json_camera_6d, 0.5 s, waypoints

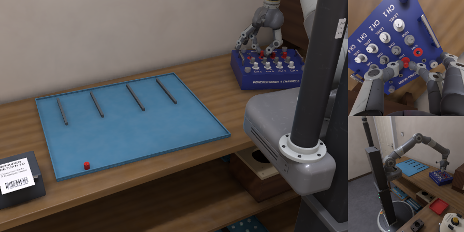R 350 -261 1585, -4 82 56, -80 -36 47, 10, tips 0 -18 176, 30 95 176, 0 16 178, -30 95 176. Base. Camera 1549, 0 -84 -55
{"arm": {"position": [0.350, -0.261, 1.585], "rotation": [-0.592, 0.434, -0.679, -0.805, -0.363, 0.470], "gripper": 0.010, "thumb": [0.000, -0.018, 0.176], "index": [0.030, 0.095, 0.176], "middle": [0.000, 0.016, 0.178], "ring": [-0.030, 0.095, 0.176]}, "base": [0.000, 0.000, 0.000]}

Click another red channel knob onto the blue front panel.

{"arm": {"position": [0.351, -0.256, 1.588], "rotation": [-0.592, 0.434, -0.679, -0.805, -0.363, 0.470], "gripper": 0.000, "thumb": [0.000, -0.008, 0.172], "index": [0.030, 0.094, 0.176], "middle": [0.000, 0.001, 0.172], "ring": [-0.030, 0.095, 0.176]}, "base": [0.000, 0.000, 0.000]}
